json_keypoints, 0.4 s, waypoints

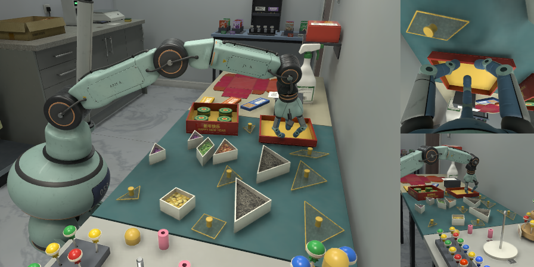R 687 131 61, 16 29 -94, -84 54 2, 32, tips 0 -24 147, 21 12 146, -21 12 146. Base. Camera 492 -881 537, -10 89 -44, 99 12 0
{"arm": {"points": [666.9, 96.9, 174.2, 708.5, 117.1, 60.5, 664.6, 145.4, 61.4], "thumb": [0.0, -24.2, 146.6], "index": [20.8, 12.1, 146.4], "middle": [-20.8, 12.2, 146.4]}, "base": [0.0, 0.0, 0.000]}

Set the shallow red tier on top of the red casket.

{"arm": {"points": [667.0, 96.8, 148.7, 702.2, 121.2, 35.0, 671.0, 141.2, 35.7], "thumb": [0.0, -15.5, 146.6], "index": [13.9, 8.6, 146.4], "middle": [-14.0, 8.7, 146.3]}}
